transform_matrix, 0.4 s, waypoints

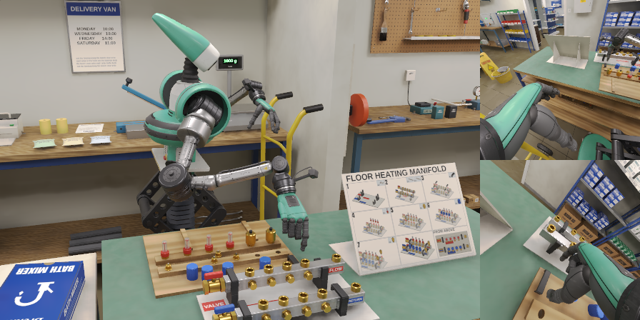R 201 -656 98, 0 -1 -100, -1 -100 1, 45, tips 15 6 124, 15 88 125, 6 43 74, -10 41 66, -21 39 59. L 336 22 263, -39 -38 -84, -66 75 -3, 96, tips 15 12 123, 21 -106 124, 4 -106 125, -13 -107 122, -28 -104 102. Base. Camera -313 -1709 724, 29 90 -31, 95 -30 1
right matrix: 1.000 -0.005 -0.001 0.201 -0.005 -1.000 -0.015 -0.656 -0.001 0.015 -1.000 0.098; gripper: 0.045; thumb: 0.015 0.006 0.124; index: 0.015 0.088 0.125; middle: 0.006 0.043 0.074; ring: -0.010 0.041 0.066; little: -0.021 0.039 0.059
left matrix: -0.644 -0.661 -0.386 0.336 -0.545 0.750 -0.375 0.022 0.537 -0.032 -0.843 0.263; gripper: 0.096; thumb: 0.015 0.012 0.123; index: 0.021 -0.106 0.124; middle: 0.004 -0.106 0.125; ring: -0.013 -0.107 0.122; little: -0.028 -0.104 0.102
base: 0.000 0.000 0.000

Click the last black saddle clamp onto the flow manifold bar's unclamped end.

right matrix: 1.000 -0.003 -0.002 0.201 -0.003 -1.000 -0.006 -0.648 -0.002 0.006 -1.000 0.076; little: -0.022 0.039 0.059
